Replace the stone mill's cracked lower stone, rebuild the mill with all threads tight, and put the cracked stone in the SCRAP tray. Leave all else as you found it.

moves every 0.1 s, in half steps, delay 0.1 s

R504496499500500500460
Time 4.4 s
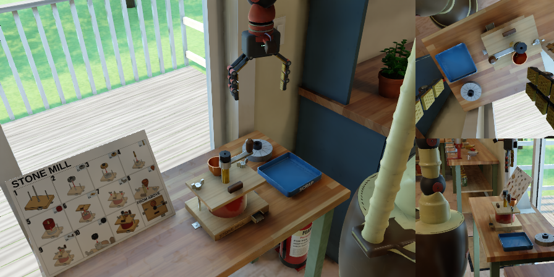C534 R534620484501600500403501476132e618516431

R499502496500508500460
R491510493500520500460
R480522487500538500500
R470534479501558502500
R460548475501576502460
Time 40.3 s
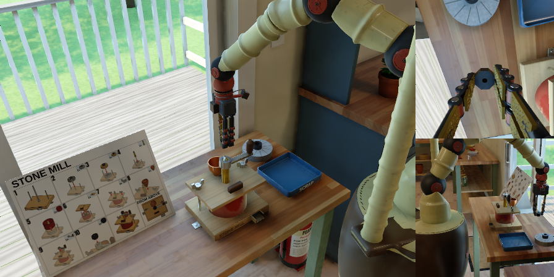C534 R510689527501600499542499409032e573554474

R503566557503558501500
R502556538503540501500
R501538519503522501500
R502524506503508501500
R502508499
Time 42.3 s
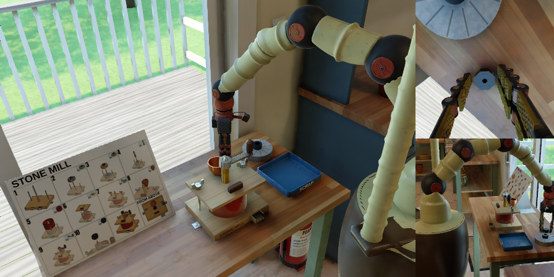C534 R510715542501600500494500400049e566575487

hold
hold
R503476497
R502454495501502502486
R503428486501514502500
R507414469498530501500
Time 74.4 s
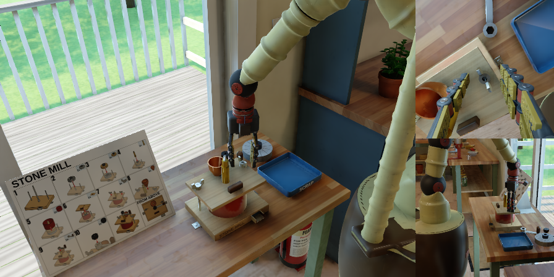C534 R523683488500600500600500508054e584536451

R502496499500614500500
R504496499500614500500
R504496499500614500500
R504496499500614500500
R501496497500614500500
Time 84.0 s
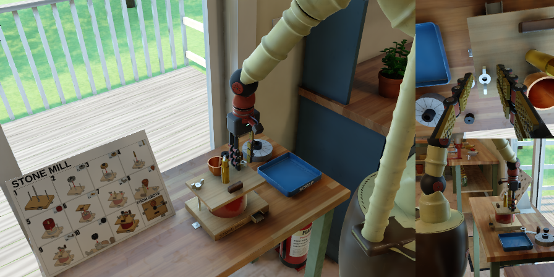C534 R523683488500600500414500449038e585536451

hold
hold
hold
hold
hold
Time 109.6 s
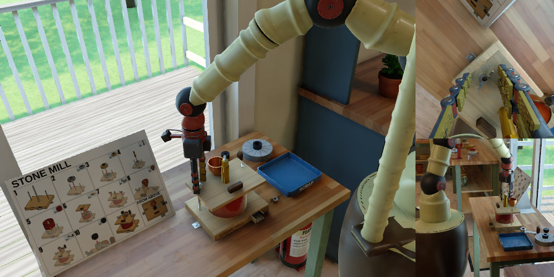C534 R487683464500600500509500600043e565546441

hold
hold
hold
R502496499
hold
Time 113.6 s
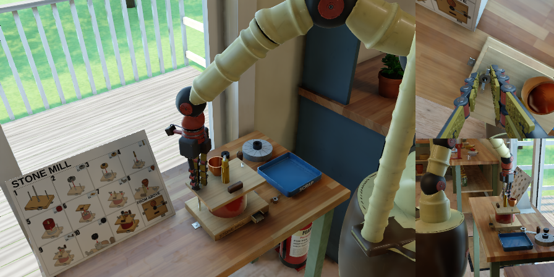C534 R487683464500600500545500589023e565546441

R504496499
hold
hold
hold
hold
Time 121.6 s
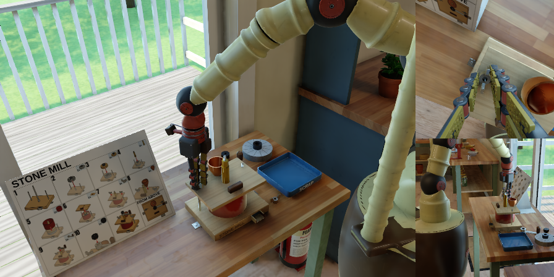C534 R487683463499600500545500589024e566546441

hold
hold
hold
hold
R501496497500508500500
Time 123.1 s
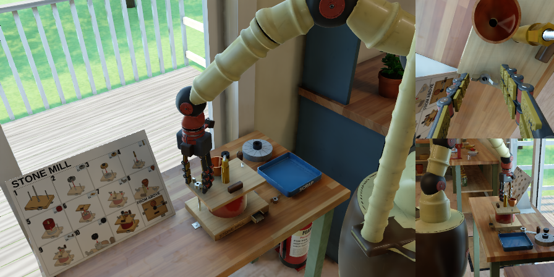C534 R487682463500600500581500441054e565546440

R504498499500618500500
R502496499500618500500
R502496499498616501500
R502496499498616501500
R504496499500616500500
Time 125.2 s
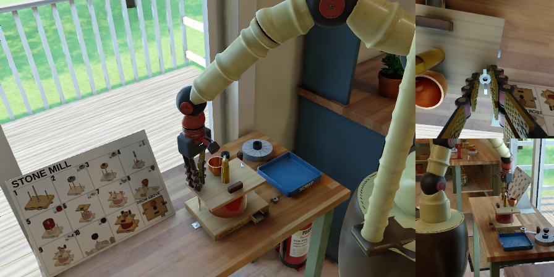C534 R487682464500600500432500426017e565546441

R501496497503392501500
R501496497501390502500
R501496497500390500500
R501496497502392499500
R501496497502392499500
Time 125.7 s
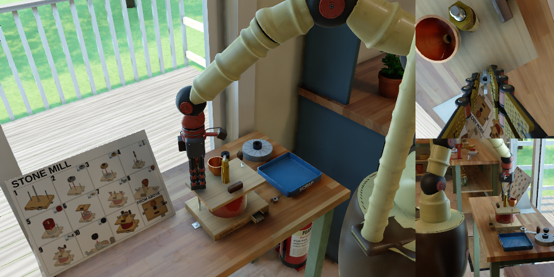C534 R487682464500600500513500401017e565546441

R503496497501390502500
R503496497501390502500
R503496497500398500500
R503494497500436500500
R504492499500476500500
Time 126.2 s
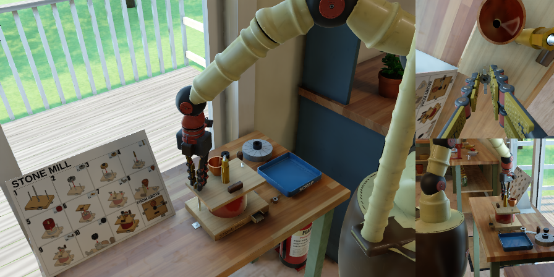C534 R487682464500600500592500461017e565546441

R504488499
R504488499
hold
hold
hold
R504482499
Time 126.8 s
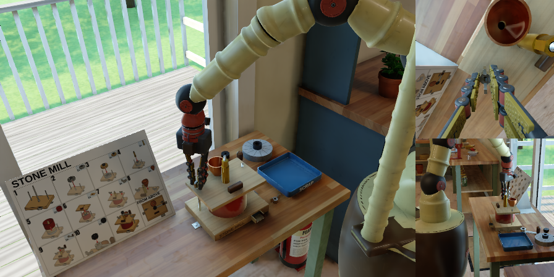C534 R487681464500600500594500465017e566545440

R502468499500502500500
R499448509500512500500
R496438523500526500500
R490442547500552500500
R486460568500576500500
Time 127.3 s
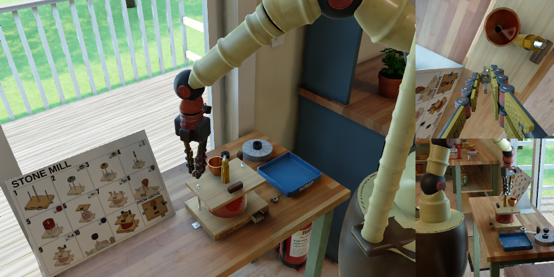C534 R486672466500600500590500456017e569542441

R481486583500590500500
R479510590500596500500
R481542587500596500500
R482570580501590502500
R485590577503588501500
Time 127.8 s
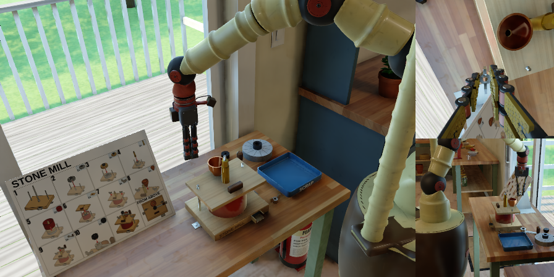C534 R480674489501600499523499403017e564548451

R483594578503588501500
R484594575501584502500
R486590568501576504500
R490580551503558503500
R493566533503540501500
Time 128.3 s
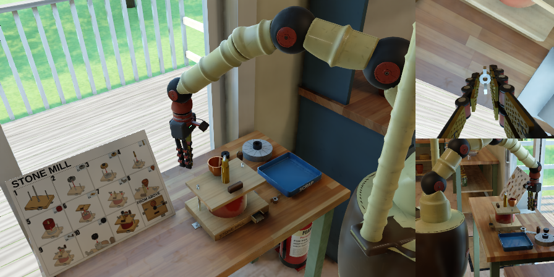C534 R475699509501600499451499413017e553569465

R498546516503522501500
R501530504501510502500
R502512499
R503502497
hold
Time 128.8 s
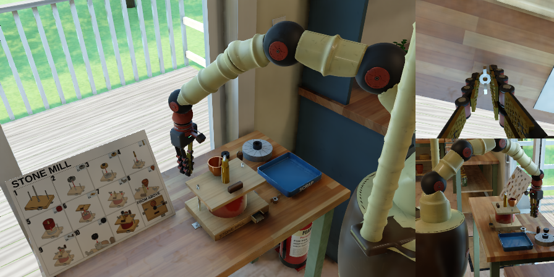C534 R475709513500600500438500421017e550579469

hold
R502508499
R502520499
R504524499501498502500
R503518497
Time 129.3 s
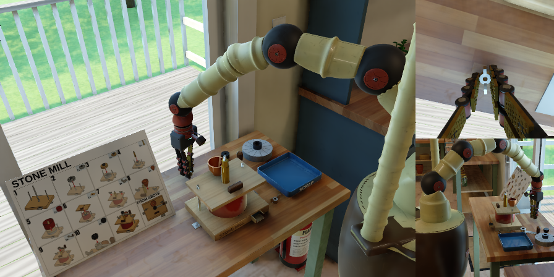C534 R475711513500600500438500421017e549580470

R503512497
R501508497502500499519
R502502499
R502500499500500500500
hold
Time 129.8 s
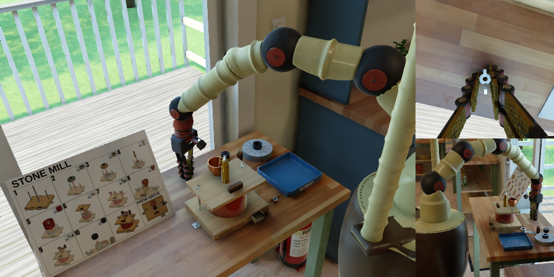C534 R474715513500600501439500421018e548583470

hold
hold
hold
hold
hold
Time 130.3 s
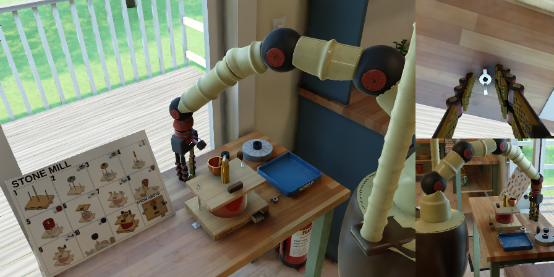C534 R474716513500600500439500421036e548583470

hold
R504488499
R504478499
R504462499
R505450496500498500493
R508426488500494500500
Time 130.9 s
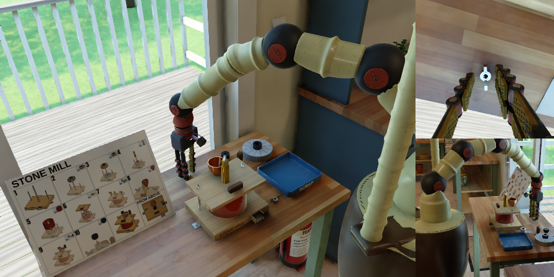C534 R475711513500600500439500421036e549580470

R517404478500486500500
R527390466500478500500
R536386456499472498500
R540386450499468498500
R542390449499464498500
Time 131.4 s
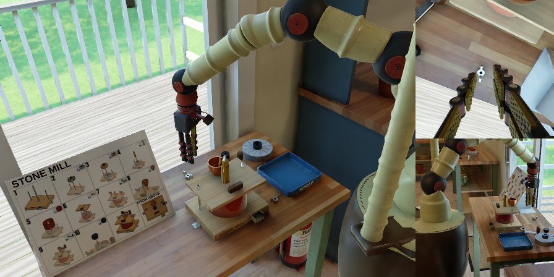C534 R480685505499600501454500411029e558561463

R545394446499462498500
R548396440499460498500
R552402435499458496500
R557414431499454496500
R559434425499450498500
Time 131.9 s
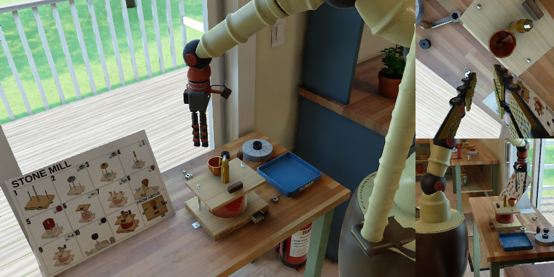C534 R492659490499600501489501401029e575540450

R564452421499446498500
R568474415499442498500
R569490413499440496500
R565502419499446496500
R554506434499456498500
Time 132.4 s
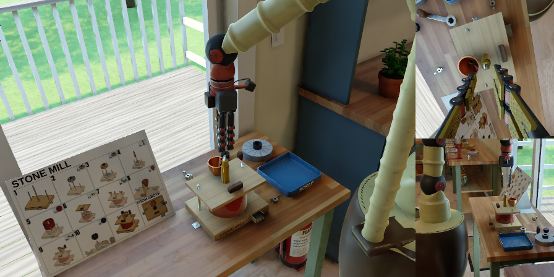C534 R509651469499600501539501408029e592527437

R539528452499468498500
R525552471499480498500
R512568487497490499500
R505572496
R504572499
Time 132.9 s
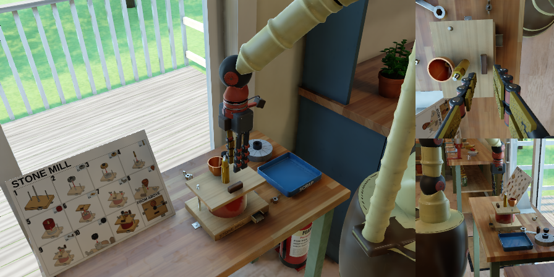C534 R516663460500600500558500418029e594527434

R506572498
R504566499
R504558499
R502540499
R504524499
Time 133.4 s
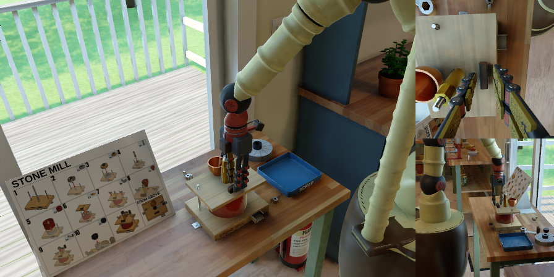C534 R516680460500600500557500418029e584534437

R502508499
hold
hold
R500498500
R498498501502500499477
hold
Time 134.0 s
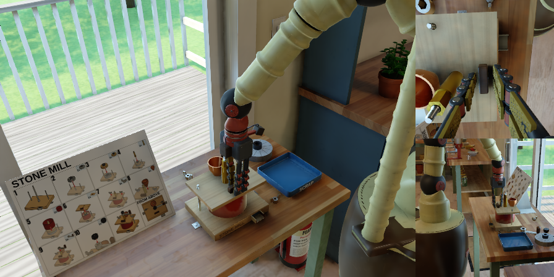C534 R516684460500600500557500418029e582536438

hold
hold
hold
R502496499
hold
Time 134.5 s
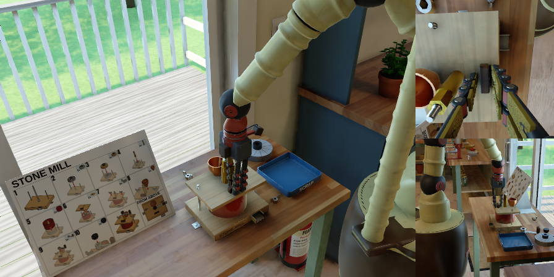C534 R516684460500600500557500418021e582536438

hold
hold
hold
R502494499
R502482499
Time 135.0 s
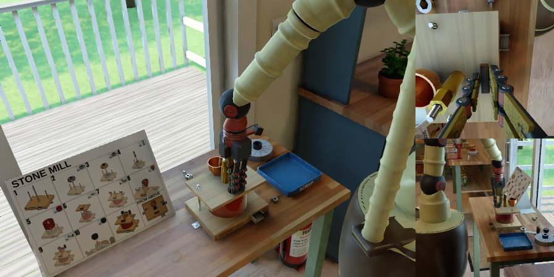C534 R516684460500600500557500418016e582536438

R504464499
R503444497501500502500
R503430497
R501416497
R502406499
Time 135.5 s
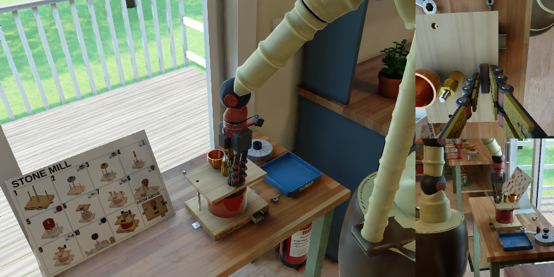C534 R516675460500600500557500418015e588532436

R502402499
R499404496500496500500
R483418485500484500500
R464438473503472501500
R446466461503460501500
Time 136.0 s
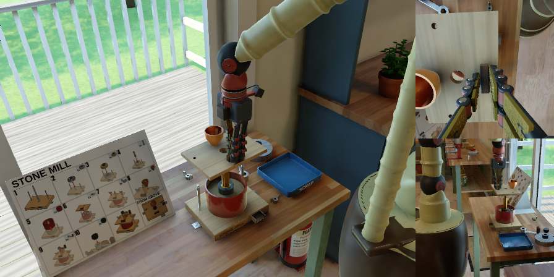C534 R514651459500600499561500421015e598524432

R434488453500450500500
R426506448500442500500
R420518443501438502500
R419538442501436504500
R422558443500438504500
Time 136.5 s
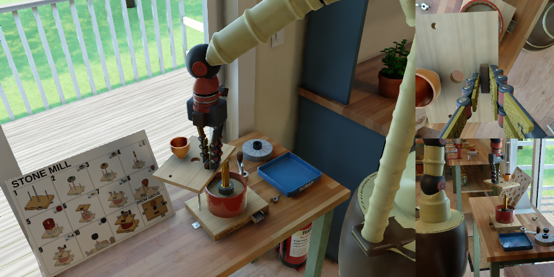C534 R496650447502600500590498457015e585529430

R428576447500442504500
R432586452500448504500
R437590454500450504500
R438590456500450504500
R437590454500450504500
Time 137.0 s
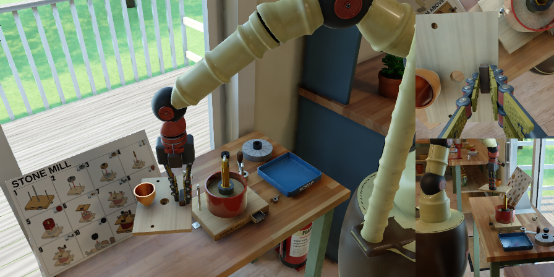C534 R476671434502600500600498509015e564544426

R438590456500452504500
R445588459500456504500
R452582465500460504500
R464568473500470504500
R476556484500482504500
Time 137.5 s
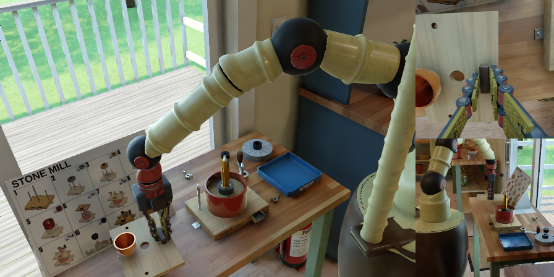C534 R460696423502600500587498550015e545564421

R490538491500490504500
R499524496
hold
R502498499
hold
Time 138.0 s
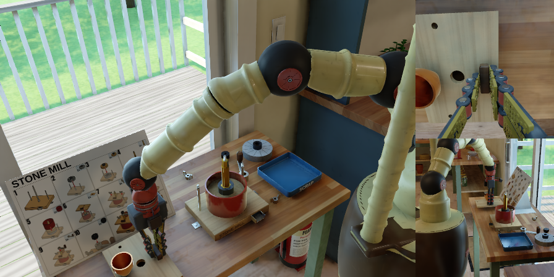C534 R456706420501600501582499558015e541573420

hold
R502508499499500503500
R503518501497500503500
R504522500497500503500
R503516501
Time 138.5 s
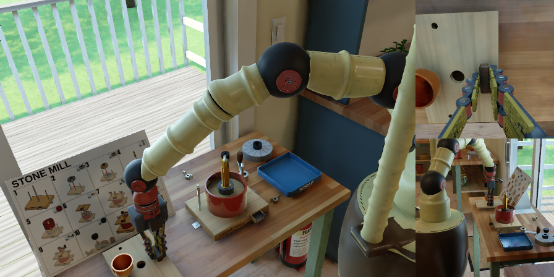C534 R456708420500600500582500558015e540574420

R504512500499500503500
R504510499501500502514
hold
R504502499
hold
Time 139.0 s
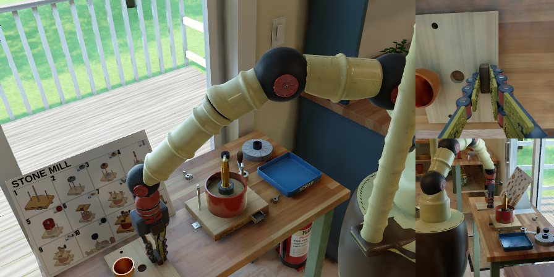C534 R456713421499600500582501558015e539576420

R504500499
hold
hold
hold
hold
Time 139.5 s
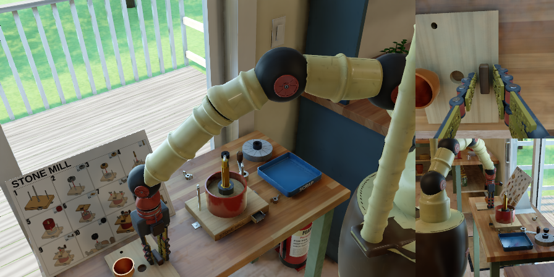C534 R457713421498600500582501558029e539576421

hold
R502474499
R504448500500504500513
R514424509498520501500
R530416522497542499500
R543414539499570498500
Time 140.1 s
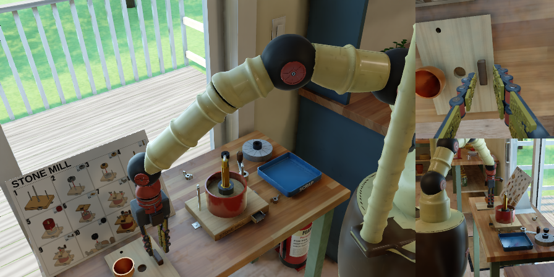C534 R457705421498600499585502553029e543570421

R555420552499592498500
R561428556499600498500
R561430556499602496500
R560432554499604496500
R561432556499604496500
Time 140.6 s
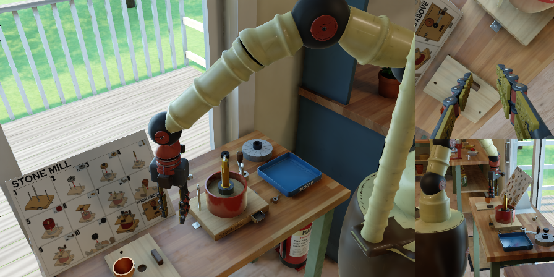C534 R472683436498600499595502467042e557552427

R562432555499602498500
R562432555499602498500
R562432555499602496500
R561434558499602496500
R561436556499604496500
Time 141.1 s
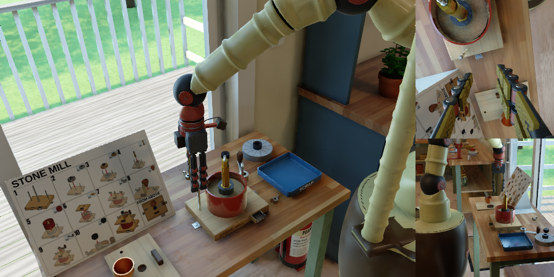C534 R488666451498600499530500404042e573538433

R561438556499602496500
R557446553501598497500
R556460549501592497500
R549476543499580498500
R540492536499568498500
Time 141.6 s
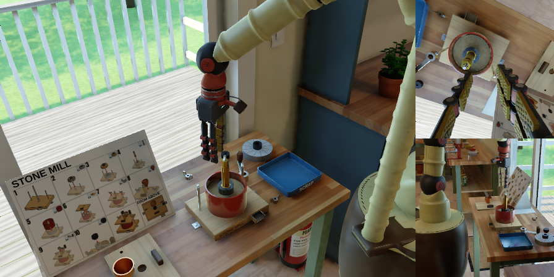C534 R503653465499600500445499417042e588529436

R533518528501554497500
R525544520501540497500
R515568511500522500500
R505580502
R504582499
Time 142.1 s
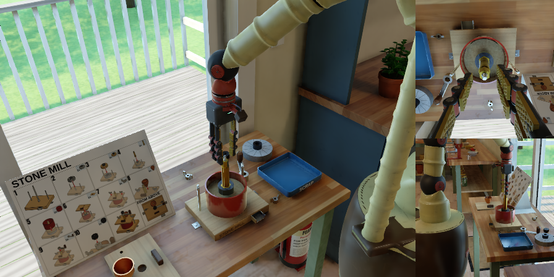C534 R509664471500600500418499443042e588530439

R504576499
R502554499
R504534499
R503512497
R503502497
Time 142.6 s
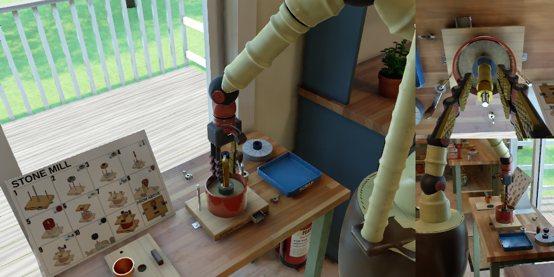C534 R509680471500600500418500443042e580537442

R502496499
hold
hold
hold
R502496499502500499470
hold
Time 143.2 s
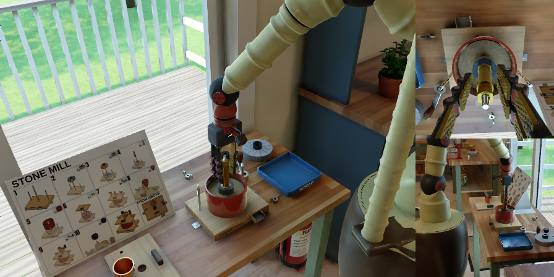C534 R509680471499600500418499443042e579538443

hold
hold
hold
hold
hold
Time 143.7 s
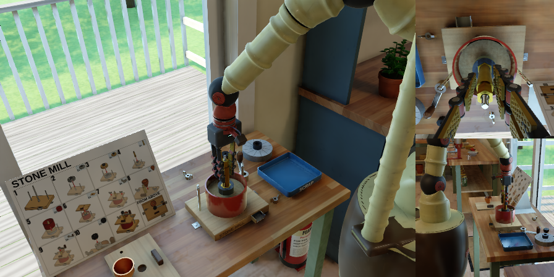C534 R509680471500600501418500442026e579538442

hold
hold
hold
hold
hold
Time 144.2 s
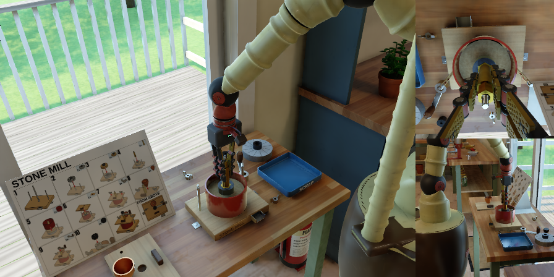C534 R509680471500600501418500443022e579538442

R504494499
R504482499
R504466499
R501444497
R501428497
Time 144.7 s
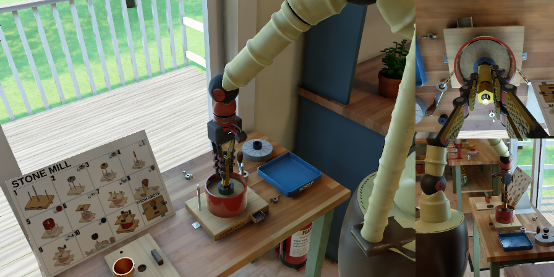C534 R509676471500600501418500442022e581536442

R501422497
R504426499
R502428499
R501426497497498499500
R503426497
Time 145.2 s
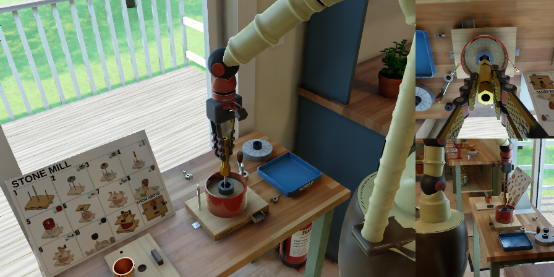C534 R509658471500600501418500442022e589530439

R503426497
R504426499
R502428499
R493436505
R483452511
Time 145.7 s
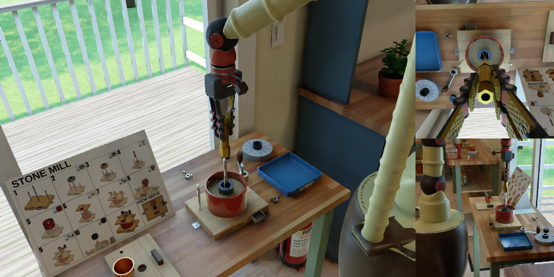C534 R509640471500600500419500442022e596524436

R471484518
R466516522
R465534525
R466540524
R462552524
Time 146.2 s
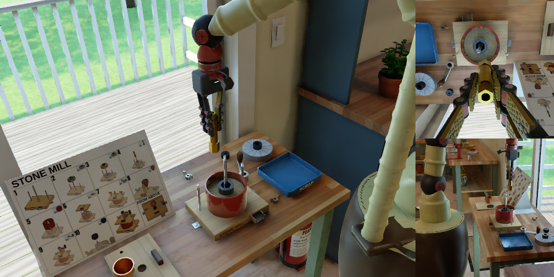C534 R500642477501600499419500442022e589528439

R457564528
R449580533
R445592535
R447600534501502502500
R450598532
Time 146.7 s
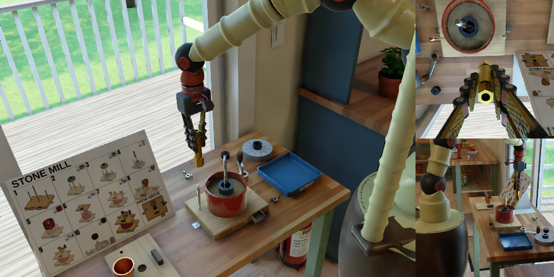C534 R488661484501600499419500442022e572540448

R457594528
R466586524
R476574516
R485558510
R493540505
